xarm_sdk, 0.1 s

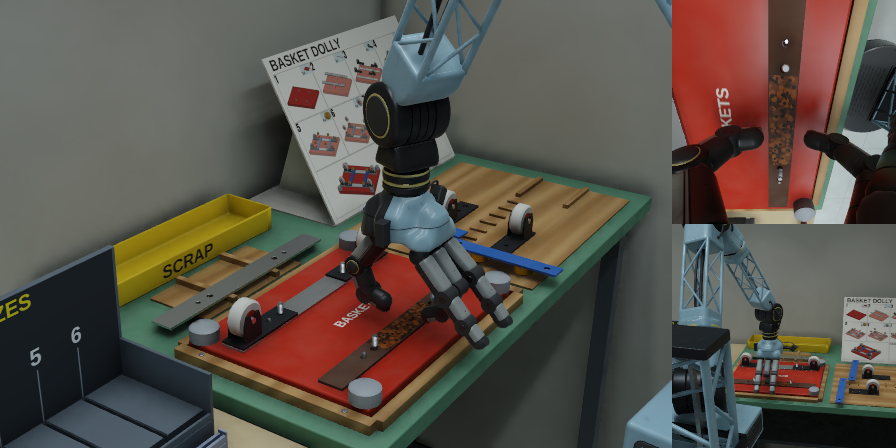R 582 2 45, -4 -1 -100, -99 -11 4, 46, tips 0 -36 158, 30 125 157, 0 33 160, -30 122 159. Base. Camera -116 961 695, 60 -69 -40, -76 -65 1
arm.set_servo_cartesian([582.4, 1.7, 45.5, 177.8, -0.2, -83.5])
arm.set_gripper_position(255)
arm.move_thumb(0.0, -35.7, 157.9)
arm.move_index(30.3, 124.8, 156.6)
arm.move_middle(0.0, 33.4, 159.9)
arm.move_ring(-30.3, 122.1, 159.4)
base.move(0.0, 0.0, 0.0)

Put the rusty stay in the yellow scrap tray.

arm.set_servo_cartesian([582.5, 1.8, 42.3, 177.8, -0.2, -83.4])
arm.set_gripper_position(256)
arm.move_thumb(0.0, -36.1, 157.7)
arm.move_index(30.3, 124.8, 156.5)
arm.move_middle(0.0, 33.5, 159.8)
arm.move_ring(-30.3, 124.8, 156.8)
base.move(0.2, 0.0, 0.0)
